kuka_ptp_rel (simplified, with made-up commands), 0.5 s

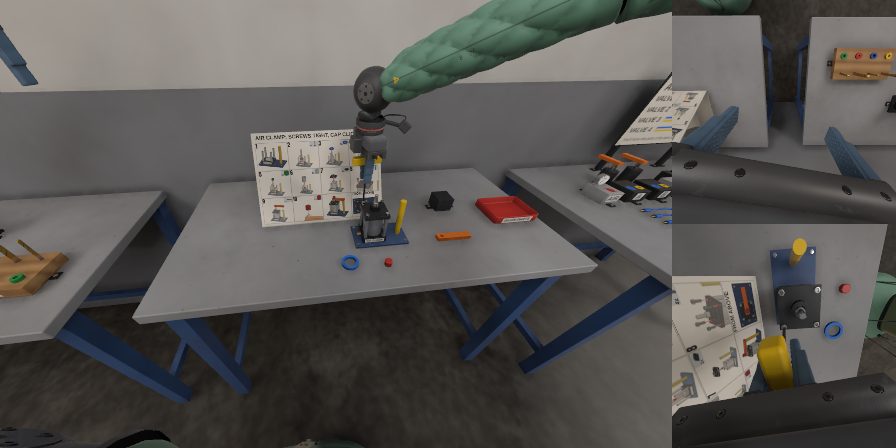R joints 131 22 -127 107 -56 64 132, 708 -11 204, 0 0 -100, -93 -38 0, 17. L joints 12 121 2 100 123 -98 10, 546 656 448, 0 0 -100, 0 100 0, 110. Torso joints 579. Base. Camera 144 14 508, 76 8 -65, 10 -99 0

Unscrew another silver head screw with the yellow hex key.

R: PTP_REL {A1 1.01, A2 -1.15, A3 -2.24, A4 0.27, A5 1.33, A6 -2.07, A7 8.69}
R: GRIP(0.0)
L: PTP_REL {A1 -0.08, A2 0.07, A3 0.08, A4 0.00, A5 0.05, A6 0.01, A7 0.03}
